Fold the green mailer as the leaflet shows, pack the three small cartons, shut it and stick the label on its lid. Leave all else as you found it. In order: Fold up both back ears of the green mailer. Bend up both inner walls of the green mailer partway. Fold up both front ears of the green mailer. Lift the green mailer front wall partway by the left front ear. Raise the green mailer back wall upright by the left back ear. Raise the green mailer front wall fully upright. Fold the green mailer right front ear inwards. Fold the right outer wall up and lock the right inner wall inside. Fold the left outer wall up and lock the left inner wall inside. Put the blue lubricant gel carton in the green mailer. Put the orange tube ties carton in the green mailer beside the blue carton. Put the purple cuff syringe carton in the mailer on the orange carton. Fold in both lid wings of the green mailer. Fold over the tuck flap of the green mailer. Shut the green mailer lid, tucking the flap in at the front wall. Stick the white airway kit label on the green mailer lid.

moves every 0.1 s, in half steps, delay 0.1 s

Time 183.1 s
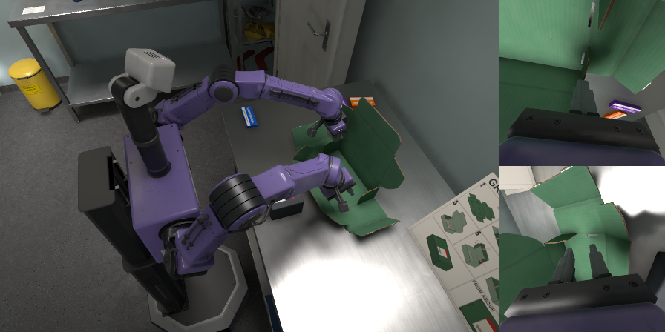C553 R571723389543589516417546469030e491635331 L575727453532594512465500593000e477656446

R555524521488500534500
R551528520486500534500
R549534519486500534500
R544538516489500532500
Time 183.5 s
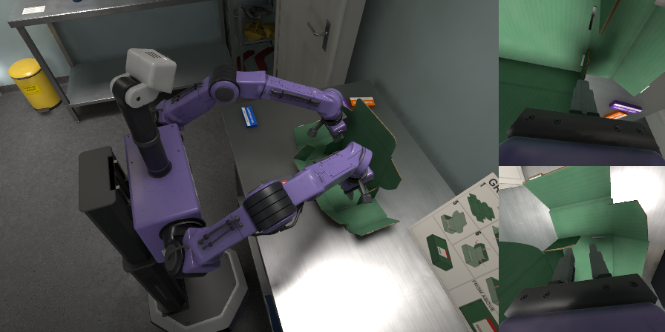C553 R581727392523597508409524466030e506646335 L575728453532594512464500593000e477656446

R532536513493500521500
R519530506
R506528508
R502534509 L503514505
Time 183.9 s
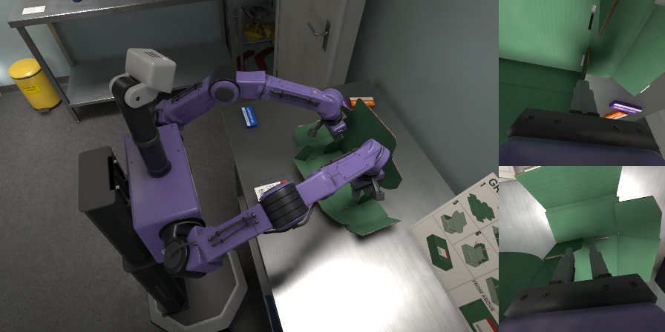C553 R585730394512599505407512465030e515658342 L575728453533594512464500593000e477656446

R502534509 L492488519496502501500
R502534509499498506500 L475462535490504500500
L452456559483506494500e437436568
L428478574479508493500e420432590
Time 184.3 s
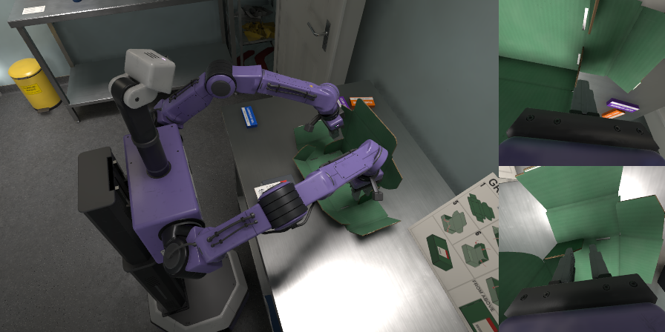C553 R585731394513599505407514466030e514658342 L572723456534594509466504594000e474653449

L417504584477508493500
L420516588479508495500
L437534594486506497500
L452550602492504500500
